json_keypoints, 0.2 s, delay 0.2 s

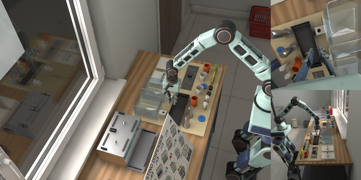R 548 17 87, 0 -1 -100, 100 -1 0, 22. Base. Camera 202 1181 1583, 30 -59 -75, -93 -36 -8
{"arm": {"points": [548.9, 17.9, 206.7, 527.6, 17.3, 86.8, 569.4, 17.0, 86.6]}, "base": [0.0, 0.0, 0.000]}

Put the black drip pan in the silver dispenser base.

{"arm": {"points": [548.6, 17.8, 164.8, 527.6, 17.2, 44.8, 569.5, 17.0, 44.8]}, "base": [-0.1, 0.0, 0.000]}
